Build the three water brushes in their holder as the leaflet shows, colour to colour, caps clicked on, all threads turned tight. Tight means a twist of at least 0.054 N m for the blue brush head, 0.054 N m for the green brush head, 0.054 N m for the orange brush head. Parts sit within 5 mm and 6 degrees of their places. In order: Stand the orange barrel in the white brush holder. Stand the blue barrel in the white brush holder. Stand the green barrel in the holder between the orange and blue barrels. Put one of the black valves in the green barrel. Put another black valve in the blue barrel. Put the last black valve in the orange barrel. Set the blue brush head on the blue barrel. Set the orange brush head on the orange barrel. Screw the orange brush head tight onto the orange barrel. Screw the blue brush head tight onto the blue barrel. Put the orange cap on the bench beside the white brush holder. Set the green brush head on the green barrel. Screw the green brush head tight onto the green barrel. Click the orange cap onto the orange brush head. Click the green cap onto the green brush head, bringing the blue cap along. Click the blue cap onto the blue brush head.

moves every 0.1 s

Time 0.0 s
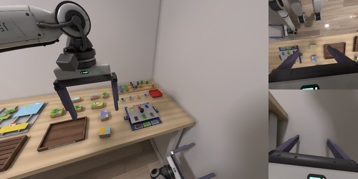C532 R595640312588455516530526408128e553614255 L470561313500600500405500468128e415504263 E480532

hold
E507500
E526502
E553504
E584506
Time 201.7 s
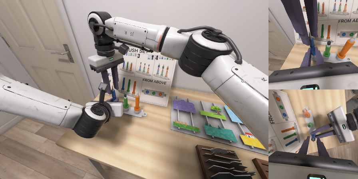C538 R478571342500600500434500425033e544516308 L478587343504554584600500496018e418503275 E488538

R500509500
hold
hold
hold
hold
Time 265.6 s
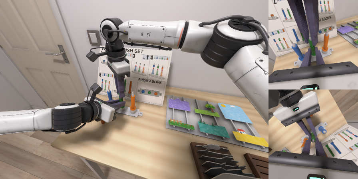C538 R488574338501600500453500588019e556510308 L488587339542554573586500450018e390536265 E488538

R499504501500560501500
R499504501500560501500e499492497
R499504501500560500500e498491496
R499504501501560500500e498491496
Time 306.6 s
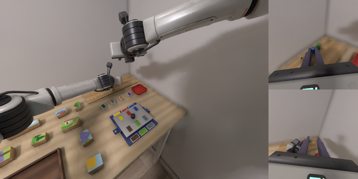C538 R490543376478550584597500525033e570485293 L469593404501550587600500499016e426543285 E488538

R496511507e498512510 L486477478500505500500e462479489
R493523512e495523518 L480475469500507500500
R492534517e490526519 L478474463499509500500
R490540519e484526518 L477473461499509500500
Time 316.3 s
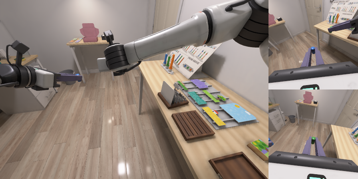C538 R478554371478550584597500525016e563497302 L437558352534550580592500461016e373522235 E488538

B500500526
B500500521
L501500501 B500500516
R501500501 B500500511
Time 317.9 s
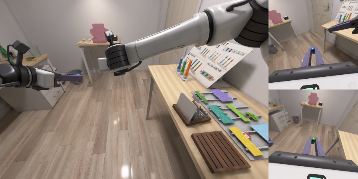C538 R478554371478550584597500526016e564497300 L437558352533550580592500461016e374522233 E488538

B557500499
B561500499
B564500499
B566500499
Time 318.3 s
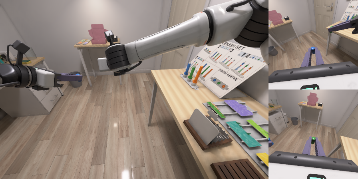C538 R478554371478550584597500526016e563497302 L437558352534550580592500461016e373522236 E488538

B569500499
B571500499
B572500499
B571500499
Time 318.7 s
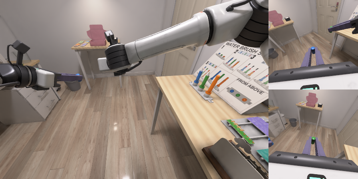C538 R478554371478550584597500526016e564497298 L437558352534550580592500461016e374521232 E488538

B571500499
B570500499
B568500499
B565500499
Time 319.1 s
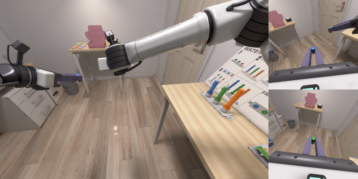C538 R478554371478550584597500526016e564497299 L437558352534550580592500461016e374521232 E488538

B562500499
B558499499
B553499499
B548500499
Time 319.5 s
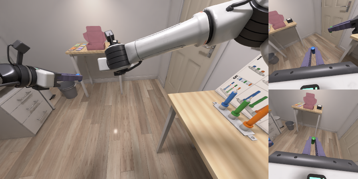C538 R478554371478550584597500526016e564497299 L437558352534550580592500461016e374521233 E488538

B543501499
B537500500
B530500500
B523500499
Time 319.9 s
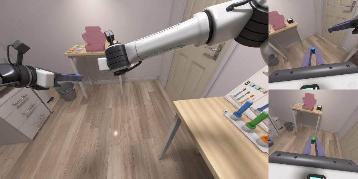C538 R478554371478550584597500525016e563497301 L437558352534550580592500461016e374521234 E488538

B517500499
B510500500
B504500499
B501500495
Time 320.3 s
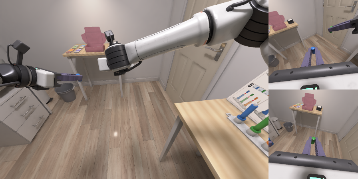C538 R478554371478550584597500526016e563497302 L437558352534550580592500461016e373522235 E488538

B502500487
B504500478
L501501501 B506500469
R501500500 B507500461
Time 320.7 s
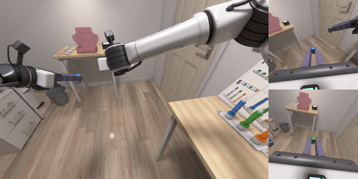C538 R478554371478550584597500526016e562497303 L438558352534550580592500461016e373522233 E488538

L501500501 B509499453
R501500501 B510499447
L501500501 B511499441
R501500500 B512500435
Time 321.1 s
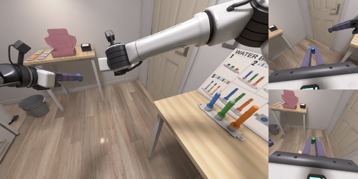C538 R478554372478550584597500526016e563497302 L438558352534550580592500461016e374521236 E488538

B513500430
R501500500 L501500500 B513499426
B514498423
R501500500500501500500 B514499420
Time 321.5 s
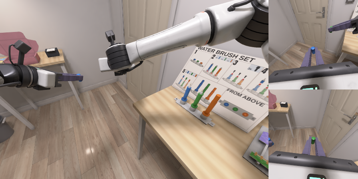C538 R479554371478550584597500526016e564497302 L438558352534550580592500461016e374521236 E488538

B514499419
B515499418
L500499500 B515499419
B514499420
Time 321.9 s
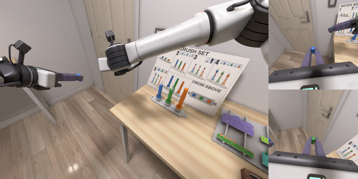C538 R479554371478550584597500525016e561497303 L438558352534550580592500461016e373521231 E488538

B514499422
B514499425
B513499430
B512499435
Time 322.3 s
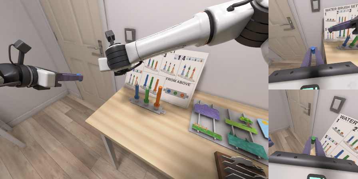C538 R479554371478550584597500525016e561497303 L438558353534550580592500461016e373521232 E488538

B511499440
B509500445
R499500500 L499500499 B508500452
B507500460
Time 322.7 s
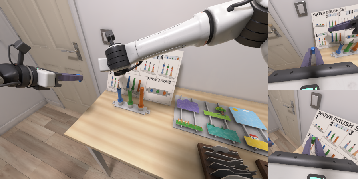C538 R479554371478550584597500525016e562497303 L438558352533550580592500461016e373521234 E488538

B506500468
B505500476
B503500485
R498500500 L498500499 B501500493
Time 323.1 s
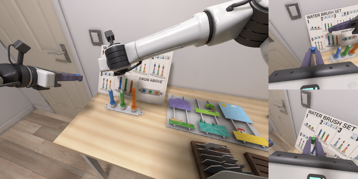C538 R478554371479550584597500525016e563497302 L438558352533550580592500461016e373521235 E488538

hold
hold
R500500500500499500500
hold
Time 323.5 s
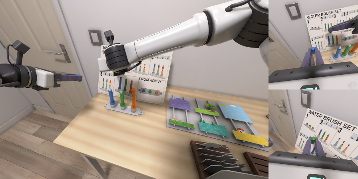C538 R478554371478550584597500526016e563497302 L437558352534550580592500461016e373522235 E488538

hold
hold
R502497494500501500500
R505495486500502500500
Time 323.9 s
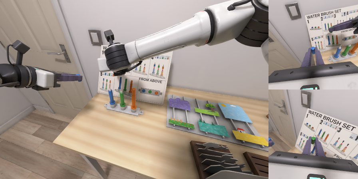C538 R479554370479550584597500525016e563496302 L437558352534550580592500461016e373522235 E488538

R510495473500504500500
R513496461500505500500e501486491
R515498455500506500500e498484489
R516502454500507500500e495486490
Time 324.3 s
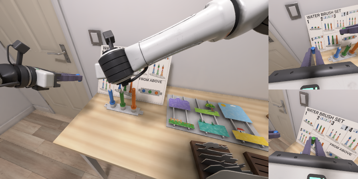C538 R484552353485549586598500518016e564491299 L437558352534550580592500461016e373522236 E488538

R515506460499506499500e492491493
R511509468499505499500e491495496
R506511482e491499499
R502512494
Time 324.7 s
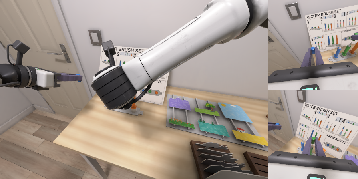C538 R488556342490550586599500512016e561488297 L437558352534550580592500461016e373522236 E488538

R500510500500501500500
R500507500
R500503500
hold
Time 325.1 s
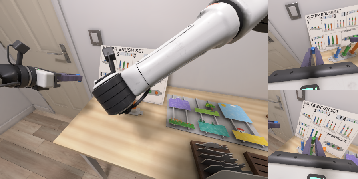C538 R488559342490550586599500511016e560490298 L437558352534550580592500461016e373522236 E488538

hold
R500503501
R499507501
R499511500
R500513500
